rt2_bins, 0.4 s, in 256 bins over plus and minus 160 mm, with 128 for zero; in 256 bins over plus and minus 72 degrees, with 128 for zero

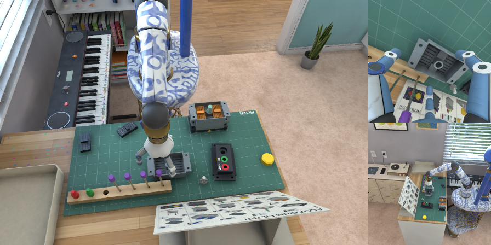R 537 -8 83, 0 0 -100, 1 100 0, 118, tips 0 -71 147, 56 32 146, -56 33 147. Base. Camera 959 6 873, -59 9 -81, 12 99 2

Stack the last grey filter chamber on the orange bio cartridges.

0 128 129 118 128 128 128 49 128 131 128 128 128 128 128 128 128 128 128 128
